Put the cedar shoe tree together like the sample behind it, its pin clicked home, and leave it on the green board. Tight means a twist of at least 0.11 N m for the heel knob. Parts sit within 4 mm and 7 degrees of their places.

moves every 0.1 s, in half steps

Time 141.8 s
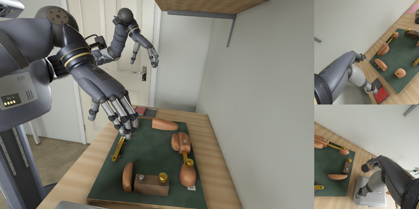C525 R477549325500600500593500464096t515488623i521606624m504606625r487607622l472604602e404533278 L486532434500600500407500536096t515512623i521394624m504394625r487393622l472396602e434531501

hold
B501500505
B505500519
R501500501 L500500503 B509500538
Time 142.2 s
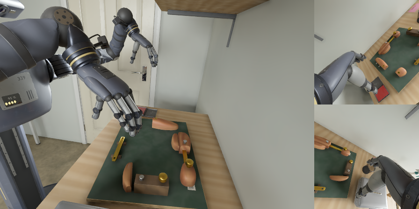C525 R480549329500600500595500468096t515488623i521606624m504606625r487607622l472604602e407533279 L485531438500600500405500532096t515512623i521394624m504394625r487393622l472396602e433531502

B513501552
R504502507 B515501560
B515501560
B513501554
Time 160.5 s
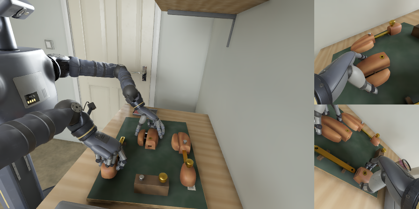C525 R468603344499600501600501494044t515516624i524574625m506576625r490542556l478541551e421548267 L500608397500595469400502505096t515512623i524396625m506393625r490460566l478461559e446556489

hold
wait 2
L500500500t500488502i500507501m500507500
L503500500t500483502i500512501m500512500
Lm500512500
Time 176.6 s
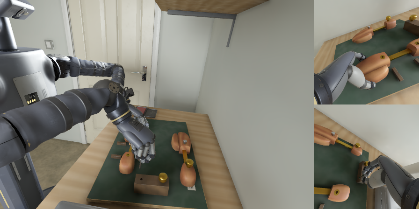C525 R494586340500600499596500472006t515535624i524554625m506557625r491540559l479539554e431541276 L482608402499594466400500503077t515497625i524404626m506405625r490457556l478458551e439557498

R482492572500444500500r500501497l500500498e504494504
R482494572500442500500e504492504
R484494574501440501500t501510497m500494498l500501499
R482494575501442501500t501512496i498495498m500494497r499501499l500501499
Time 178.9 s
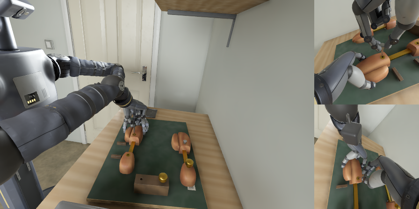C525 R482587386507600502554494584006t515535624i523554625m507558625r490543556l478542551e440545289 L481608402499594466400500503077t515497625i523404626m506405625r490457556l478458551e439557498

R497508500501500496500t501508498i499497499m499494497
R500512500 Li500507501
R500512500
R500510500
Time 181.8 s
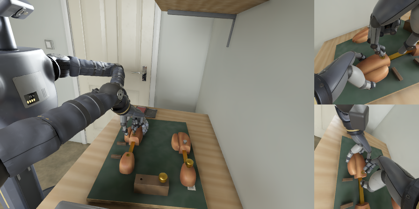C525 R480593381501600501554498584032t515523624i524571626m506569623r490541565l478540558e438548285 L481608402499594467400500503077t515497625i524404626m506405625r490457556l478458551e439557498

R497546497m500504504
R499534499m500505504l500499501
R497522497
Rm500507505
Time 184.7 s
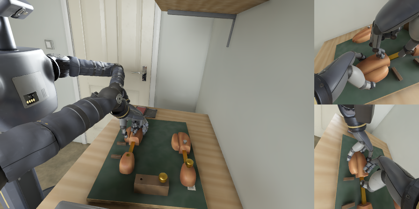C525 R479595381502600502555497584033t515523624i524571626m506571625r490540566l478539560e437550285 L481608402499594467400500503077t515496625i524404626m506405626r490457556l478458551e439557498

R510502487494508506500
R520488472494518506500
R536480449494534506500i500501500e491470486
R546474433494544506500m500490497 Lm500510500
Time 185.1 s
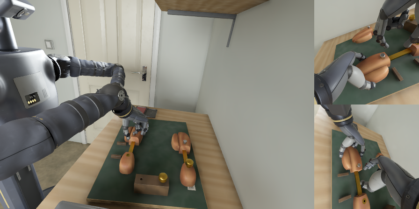C525 R485592372498600499569503572044t515522624i524572625m506590630r490540566l478539560e436546283 L481608402499594466400500503077t515497625i524404626m506406626r490457556l478458551e439557498

R549476425494550506500m500484496 Li500506501
R549480422494552506500m500485496
R552484422496552507500
R552488422496552507500
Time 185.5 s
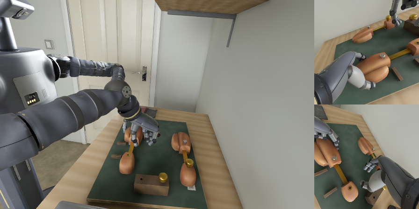C525 R496588355492600498592509539036t515521624i524572625m506573625r490540566l478539560e433542279 L481608402499594467400500503077t515497625i524404626m506406626r490457556l478458551e439557498

R550492420496552507500
R552494419496552507500
R552498419499552507500 Lt501484500
R547506426499548507500
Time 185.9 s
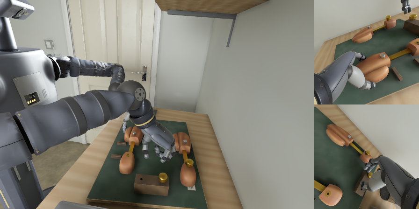C525 R507587337485599501599515500036t515521624i524572625m506573625r490540566l478539560e433540278 L481608402499594467400500503077t515497625i524404626m506406626r490457556l478458551e439557498

R540520436497540506500 Lm499510500
R531528454499530504500
R514534477
R503530494500504500500
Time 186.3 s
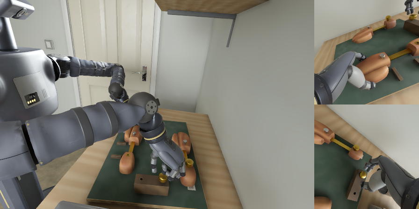C525 R512593329482598504597518483036t515521624i524572625m506573625r490540566l478539560e434542280 L481608402499594467400500503077t515497625i524404626m506406626r490457556l478458551e439557498

R500518500 Lm500510500
hold
Lt502483500
hold
Li499506501
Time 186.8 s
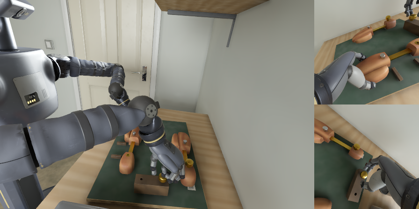C525 R512594329483598504597518482036t515521624i524572625m506573625r490540566l478539560e434543280 L481608402499594467400500503077t515497625i524404626m506406626r490457556l478458551e439557498

hold
hold
Lt501483500
hold
hold
hold
hold
Lt500483500
hold
hold
Li500506501
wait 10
R503506503499500499500t500503500i500496500m500495500
R503512506
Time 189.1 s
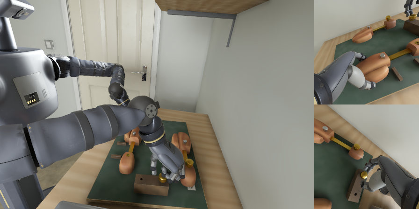C525 R512595329483599503597517482035t515522624i524572625m506572625r490540566l478539560e434543280 L481608402499594467400500503077t515497625i524404626m506406626r490457556l478458551e439557498

R501510504i500496500m500495500
R501504501t500503500i500496500m500495500
Rt500503500i500496500m500495500
R500502500t500503500i500496500m500495500
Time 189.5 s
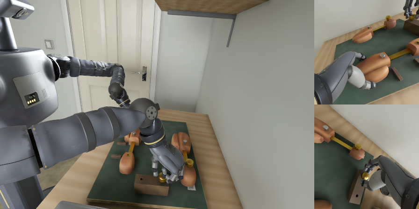C525 R513596330483599503597517482025t515525624i524566625m506565625r490540566l478539560e434544280 L481608402499594467400500503077t515497625i524404626m506406626r490457556l478458551e439557498

Rt500503500i500496500m500499500
Rt500499500i500496500
Ri500496500m500500499
Ri500496500
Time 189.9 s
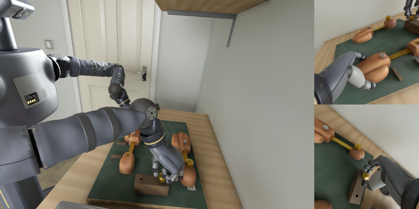C525 R513596330483599503597517482023t515525624i524562625m506565626r490540566l478539560e434544280 L481608402499594467400500503077t515497625i524404626m506406626r490457556l478458551e439557498

R500490500t501504499i499499499m500497499
R500472500t501510499i499497499m500495499r500501498l501501498
R499458501t501509499i499498499r500500497 Lt501483500
R496450501t500505499r500500497l501500497
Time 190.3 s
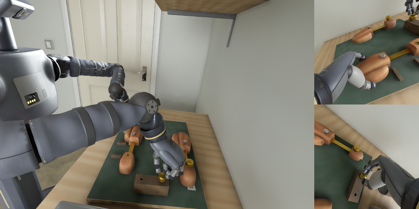C525 R513591330483599503597517482012t516533623i523559624m506561624r490540564l479540558e434541280 L481608402499594467400500503077t515497625i524404626m506406626r490457556l478458551e439557498

R482456516500498500500t500504499i500498499m500497499r500500497l500500498
R456474539500494500500t500505499i500497499m500497499r500500497l500500498
R433488557500492500500t499499502i501499501m500498501r500500504l500500503
R416490569500492500500t499499502m500498502
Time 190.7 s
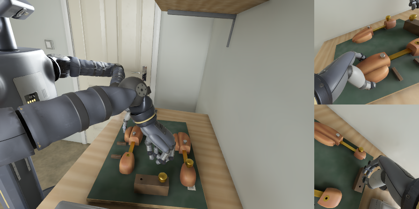C525 R504585337484599502598517486005t516537623i523557624m506557624r490540562l479540556e433538279 L481608402499594467400500503077t515497625i524404626m506406626r490457556l478458551e439557498

R412492576500490500500t499500502i500499502m500498502
R412496576500490500500t500504500i500496500m500496500
R427504563500492500500t500505500i500495500m500495500e507490510
R451510541500494503500t500506500i500494500m500495500
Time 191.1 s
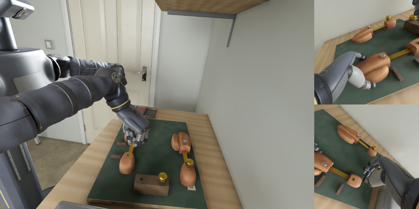C525 R485584353485599501599515492001t515538624i524554625m506554625r490540566l479539559e434536280 L481608402499594467400500503077t515497625i524404626m506406626r490457556l478458551e439557498

R473510521
Rt500502499i499497499m500498499
R499502501t501507497i499495498m500496498r500500498l500500499
Rt501512496i498494498m499494497r500500497l500500497
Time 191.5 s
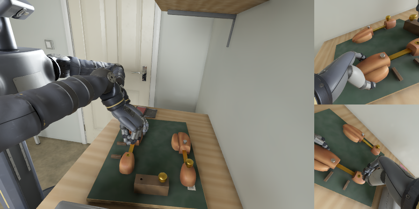C525 R482585355483599501598517493000t515541624i524550625m506551625r490540566l479539559e435536281 L481608402499594467400500503077t515497625i524404626m506406626r490457556l478458551e439557498

Rt501506499i499497499m500497499l501500497
Rt500504499i499498499m500498499r500500497
Rt500503499m500499499r500500497l500500498
Ri501500500r499501498
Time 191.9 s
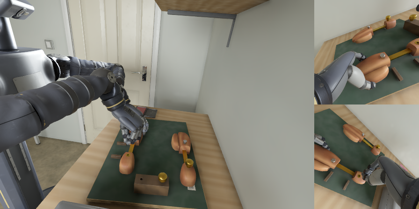C525 R482585356483599501598517493000t514541625i523548625m506550625r491540562l479539556e435536281 L481608402499594467400500503077t515497625i524404626m506406626r490457556l478458551e439557498

Rr499501500l500501500
Rl500500501
hold
Ri499500500
Rt501504499
hold
Rt501505499
hold
hold
Rt501504499
hold
Rt500503499i500500499
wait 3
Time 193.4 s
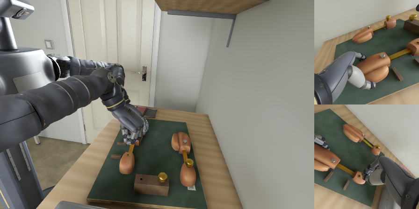C525 R482585356483599501598517493000t514541625i524548625m506550625r490541562l478540556e435536281 L481608402499594467400500503077t515497625i524404626m506406626r490457556l478458551e439557498

Ri501501500
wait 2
Rm500498500
Rr500500501
Rt501503499l501500501
Ri500502500m500499499
Rr500500501
Rl500500501
Rt500504498
Ri501501500
Rr500500499l500500499
Rt501505499i500501500m500498499r500500498
Ri500501500l501500498
Rr500500498
hold
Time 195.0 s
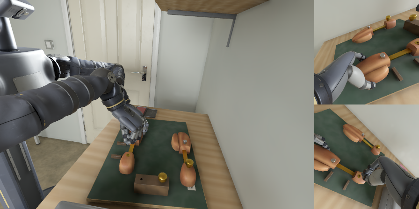C525 R482585356483599501598517493000t514541625i523548625m506550625r490541561l479540556e435536281 L481608402499594467400500503077t515497625i524404626m506406626r490457556l478458551e439557498

Rt501504499i501502500
Rm500499500r500500501
Rt500504499l500500501
Rt500503499
Rr500500501l500500501
Rr500500501l500500501
Rr500500501
Rr500500501
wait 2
R508494494500498500500t500502499i501504501m500500499
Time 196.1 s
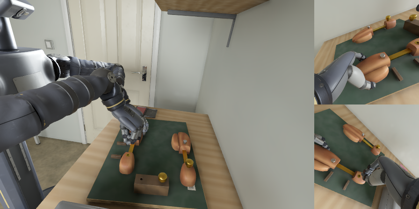C525 R482585355483599501598517494000t514540625i524548625m506550625r490540564l478540557e435536281 L481608402499594467400500503077t515497625i524404626m506406626r490457556l478458551e439557498

R521490484t500495500i502510502m500507501r500500501l501500501
R542494466500496500500t500485500i501519502m500514501r500500502
R563502447500494500500t500481500i501523501m500518500l500500502
R574510436500492500500m500516500
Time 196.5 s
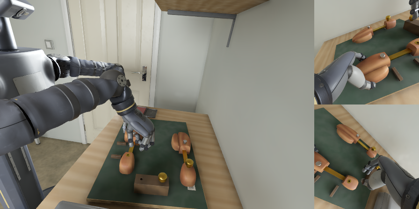C525 R493584347483599500598517498025t514525625i525567627m507565626r490540565l479539559e433537279 L481608402499594467400500503077t515497625i524404626m506406626r490457556l478458551e439557498

R579516434500492500500t501493499i499509498m500510499
R577520436501492499500t501498500i499503499
R572522439501494499500m500501500
R556524451499496499500
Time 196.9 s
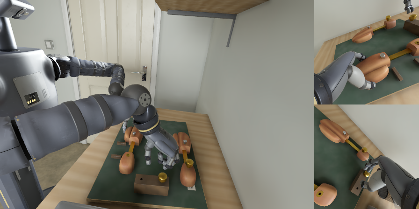C525 R507588334483598500598517503036t515521624i524572625m507572625r490540566l478539560e432541278 L481608402499594467400500503077t515497625i524404626m506406626r490457556l478458551e439557498

R537524469499496499500
R518526487
R506526497
R500516500
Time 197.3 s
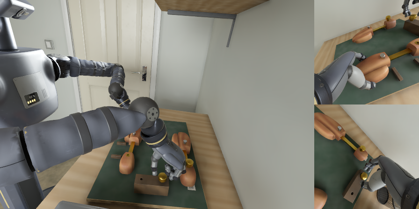C525 R513594330483599499598517504036t515521624i524572625m507572625r490540566l478539560e433544279 L481608402499594467400500503077t515497625i524404626m506406626r490457556l478458551e439557498

hold
Li499506501
hold
hold
hold
hold
hold
hold
hold
hold
hold
hold
hold
Lt500483500
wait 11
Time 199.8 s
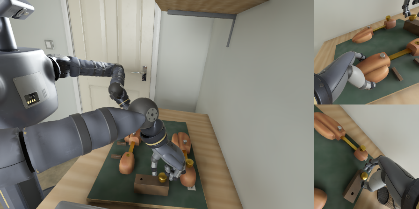C525 R513594330483599499598517504036t515521624i524572625m507572625r490540566l478539560e433544279 L481608402499594467400500503077t515497625i524404626m506406626r490457556l478458551e439557498

R499504501t500506500i500495500m500495500
R497508500
R499508499i500494500m500494500
Rt500505500i500494500m500494500
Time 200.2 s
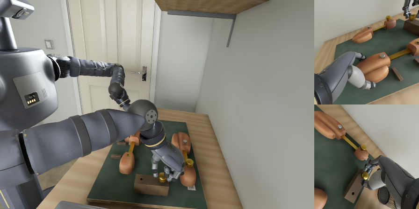C525 R512596330483599499598517504024t515527624i524566626m507567626r490540566l478539560e433544278 L481608402499594467400500503077t515497625i524404626m506406626r490457556l478458551e439557498

R500502500t500504500i500494500m500494500
R500504500t500504500i500494500m500499500
Rt500501499i500499499m500498499
R499506501t500507498i499497499m500496498l501500499
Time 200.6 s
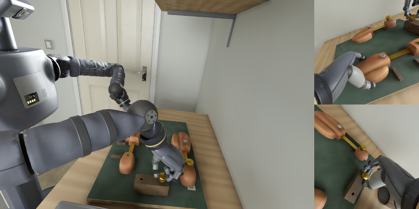C525 R512596330483599499599517504021t515528625i524563626m507565626r490540566l478539560e433544278 L481608402499594467400500503077t515497625i524404626m506406626r490457556l478458551e439557498

Rt501513496i499495498m499493497r500500497l501500497 Li500506501
Rt501516496i499493498m499492497
Rr500500497
Rr500500497l500500498
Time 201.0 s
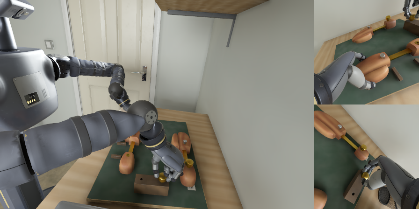C525 R512596330483599499599517504018t515529624i524562625m506564625r490540563l479539557e433545278 L481608402499594467400500503077t515497625i524404626m506406626r490457556l478458551e439557498

Rl501500498
Rr500500497l501501498
R499492499r500500497l500501498
R499474499
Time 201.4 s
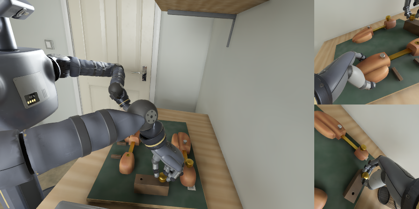C525 R512595330483599499598517504018t515530624i524562625m506565625r490540559l479540554e433544278 L481608402499594467400500503077t515497625i524404626m506406626r490457556l478458551e439557498

R499456501t501514496r500501497l500500498 Lt501483500
R496448504500498500500t501509498i499496499m500494498l500501498
R480456517501494501500
R454474539500486500500r499501499l500501499
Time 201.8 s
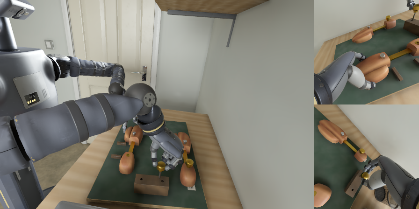C525 R509586333483599499598517508019t515529624i524562625m506564625r490541557l478541552e433540278 L481608402499594467400500503077t515497625i524404626m506406626r490457556l478458551e439557498

R433486557500480500500t500510497
R417488570500476500500
R413490574500474500500t500511497i499495499m500493498r500502499l500500499e494488494
R413496574499474501500t501513496i499494498e499488499
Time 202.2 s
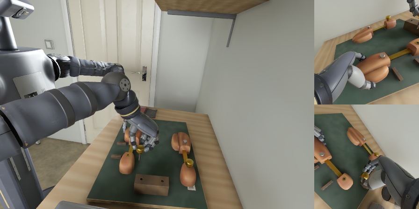C525 R491583348485599495595516526019t515529624i524562626m506565626r490543556l478542551e431539276 L481608402499594467400500503077t515497625i524404626m506406626r490457556l478458551e439557498

R428502561500478503500t501514496i499493498m500492497
R451510541501486501500
R476510521501492501500
R490506507t500509498i499496499m500494498
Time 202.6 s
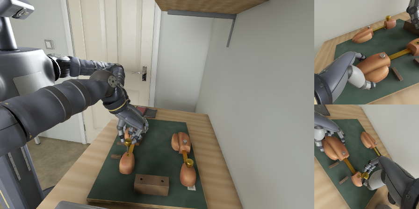C525 R482585356484599494592517535018t515530624i524562625m506564626r490543556l478542551e431538277 L481608402499594467400500503077t515497625i524404626m506406626r490457556l478458551e439557498

hold
hold
hold
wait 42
R501500501499500499500
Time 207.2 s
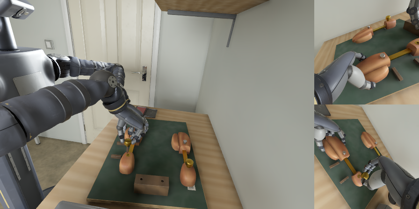C525 R481585356484599494592517535019t515529624i524562625m506565626r490543556l478542551e431539277 L481608402499594467400500503077t515497625i524404626m506406626r490457556l478458551e439557498

R501502501497500494500
R501504501497500492500 Lt502483500
R500506500
R500508500499500499500 Lt501483500
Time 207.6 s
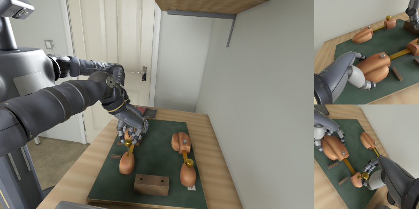C525 R482586356488599492593514535019t515529624i524562625m506565626r490543556l478542551e431539277 L481608402499594467400500503077t516497625i524404626m506406626r490457556l478458551e439557498

R501510499
R500512500
R500512500
R500510500
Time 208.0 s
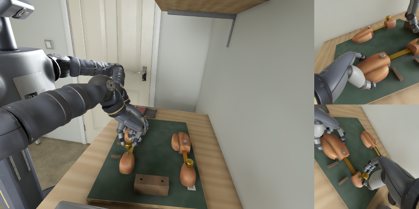C525 R482588356488599492593514535019t515529624i524562625m506565626r490543556l478542551e432540277 L481608402499594467400500503077t516497625i524404626m506406626r490457556l478458551e439557498

R500510500
R500512500
R500512500
R500510500
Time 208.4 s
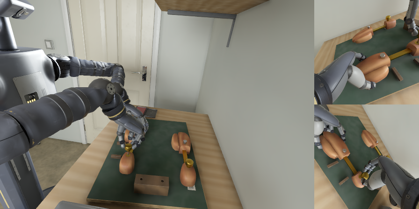C525 R482591356488599492593514535019t515529624i524562625m506565626r490543556l478542551e432541277 L481608402499594467400500503077t516497625i524404626m506406626r490457556l478458551e439557498

R500510500
R500510500 Lm500510499
R500512500t499509498
R500512500 Lt500483500
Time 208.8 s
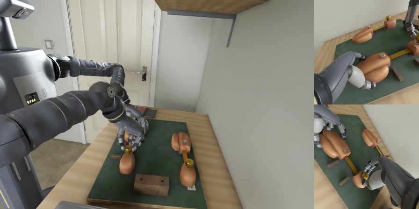C525 R482593356488599492593514535019t515529624i524562625m506564626r490543556l478542551e432542277 L481608402499594467400500503077t516497625i524404626m506406625r490457556l478458551e439557498

R500512500
R500510500
hold
Rt501511497
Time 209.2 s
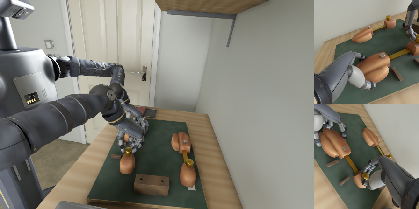C525 R482595356488599492593514535018t514529624i524561625m506564625r490543556l478542551e432543277 L481608402499594467400500503077t515497625i524404626m506406625r490457556l478458551e439557498

Rt501513496i499495498m500493497
Rt501514496
Ri499494498m500492497
R500502500500502500500t502514496
R501502499500518500500t502520493i498492497m500490496
R501502499500542500500t503524492i498490497m499488495
R501502499501572501500t503527490i498489496m499487494
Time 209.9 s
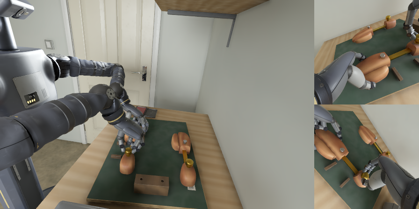C525 R482595355488599493596514525018t514529624i523561625m507564625r490543556l478542551e433543278 L481608402499594467400500503077t515497625i524404626m506406625r490457556l478458551e439557498

R503502497503596503500t504527490i498488496m499486494
R501502496503606503500
R500502497501610501500e539492560
R499504496501610501500e533458561
